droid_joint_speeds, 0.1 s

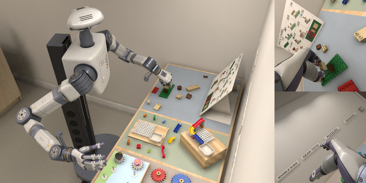R joints -61 17 65 123 7 25 130, 253 -555 328, 93 35 9, 30 -87 39, 96, tips 15 -12 123, 21 106 124, 4 106 125, -13 107 122, -28 104 102. L joints 17 41 -35 126 11 -84 20, 481 224 67, 12 34 -93, -94 34 0, 15, tips 15 -26 124, 15 -67 125, 6 -45 63, -10 -43 56, -22 -42 51. Torso joints 673. Base. Camera 529 -1186 1206, -14 75 -64, 99 15 -4

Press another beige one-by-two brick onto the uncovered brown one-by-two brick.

[0.00, 0.00, 0.00, -0.01, 0.00, 0.00, 0.00, 0.00, 0.000, 0.000, 0.000, 0.000, 0.000, 0.000, 0.000, 0.000, 0.000, 0.000, 0.000, 0.000, 0.000, 0.000, 0.000, -0.08, -0.02, -0.04, -0.02, -0.13, 0.01, 0.09, 1.00, 0.000, 0.000, 0.000, 0.000, 0.000, 0.000, 0.000, 0.000, 0.000, 0.000, 0.000, 0.000, 0.000, 0.000, 0.000, 0.000, 0.000, 0.000, 0.00]
